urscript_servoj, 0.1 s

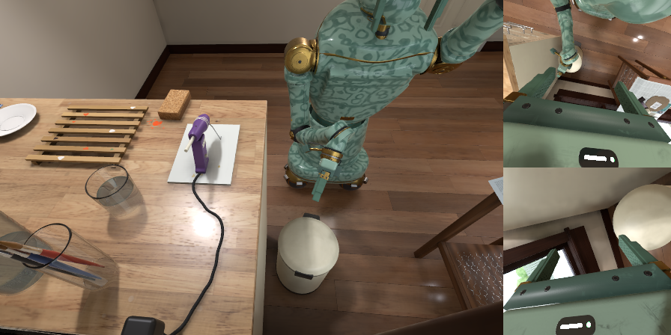R joints 36 -4 -25 126 104 120 73, 600 -177 670, 69 -31 -65, -65 13 -75, 110. L joints 170 -1 -77 64 -114 161 -168, 411 -34 1118, 0 0 -100, 0 100 0, 110. Torso joints 50. Camera 1052 -319 1381, -61 -9 -78, -8 100 -5
servoj([0.6280, -0.0713, -0.4338, 2.2006, 1.8144, 2.0958, 1.2748]) # right
rq_move(0) # right
servoj([2.9597, -0.0152, -1.3383, 1.1201, -1.9871, 2.8177, -2.9289]) # left
rq_move(0) # left
set_torso([0.050])

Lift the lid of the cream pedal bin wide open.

servoj([0.5061, -0.0452, -0.4987, 2.1783, 1.8299, 1.9924, 1.4290]) # right
servoj([2.9612, -0.0157, -1.3391, 1.1191, -1.9869, 2.8183, -2.9298]) # left
